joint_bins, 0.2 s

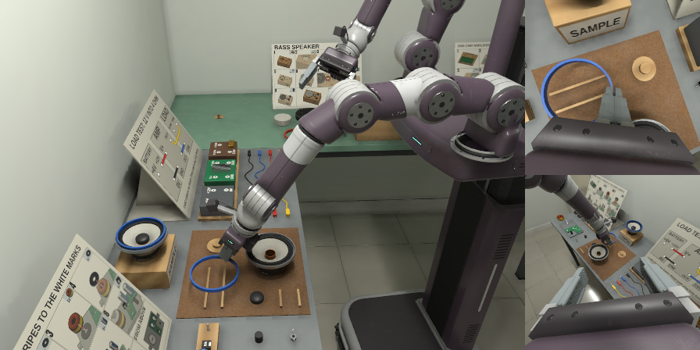R joints 6 -17 30 143 119 43 8, 370 -85 379, 65 54 -54, 73 -64 23, 94. L joints 4 79 2 63 53 22 94, 652 160 62, 38 -27 -88, -58 -81 0, 3. Torso joints 817. Base. Camera 648 960 788, -10 -84 -53, -99 13 -2

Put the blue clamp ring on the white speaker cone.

128 128 128 128 128 128 128 255 126 88 149 163 161 122 88 0 128 128 128 128
